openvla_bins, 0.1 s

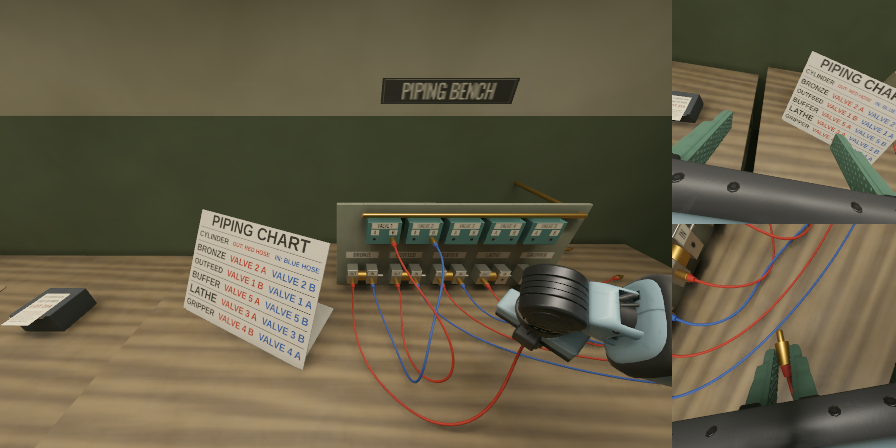R 392 231 455, 42 62 66, 55 41 -73, 14. L -516 39 241, 9 7 99, 99 6 -9, 110. Base. Camera 1405, 0 -87 -49

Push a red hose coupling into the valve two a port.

118 119 131 128 116 121 1 128 128 128 128 128 128 255 128 128 128
